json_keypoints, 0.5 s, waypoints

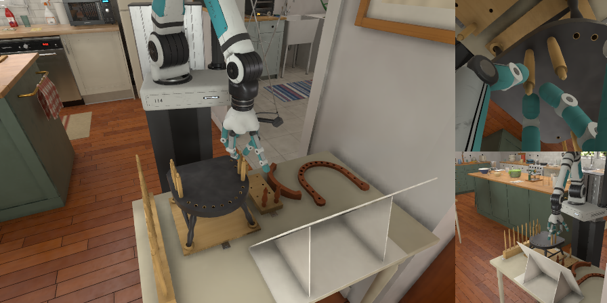R 403 194 232, 0 -1 -100, 22 -98 1, 18, tips 0 -18 146, 102 -33 138, 10 13 145, -10 14 146, -97 -32 141. Base. Camera 996 66 662, -81 12 -58, 15 99 0
{"arm": {"points": [403.2, 195.3, 352.0, 398.5, 212.2, 231.8, 406.9, 175.1, 232.3], "thumb": [0.0, -17.6, 146.1], "index": [102.0, -33.2, 138.5], "middle": [9.6, 13.0, 145.5], "ring": [-10.3, 13.8, 146.1], "little": [-97.3, -31.8, 140.8]}, "base": [0.0, 0.0, 0.000]}

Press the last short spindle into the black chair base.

{"arm": {"points": [363.7, 211.3, 378.7, 359.7, 230.9, 258.6, 368.5, 191.5, 258.7], "thumb": [0.0, -18.6, 146.2], "index": [112.3, -36.5, 129.7], "middle": [10.4, 14.8, 146.4], "ring": [-10.6, 14.3, 146.4], "little": [-111.7, -36.4, 129.8]}}
